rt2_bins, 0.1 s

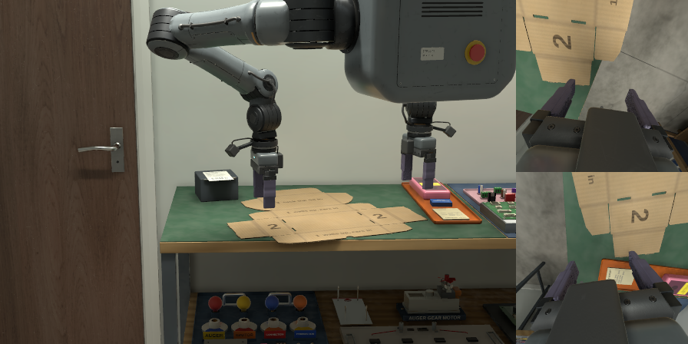R 366 -207 131, 0 0 -100, 100 5 0, 94. L 369 228 117, 0 0 -100, -100 7 0, 94. Base. Camera -1347 793 610, 93 -30 -23, -31 -95 0

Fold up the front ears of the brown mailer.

0 129 128 113 128 129 134 81 129 126 116 130 127 122 81 128 128 128
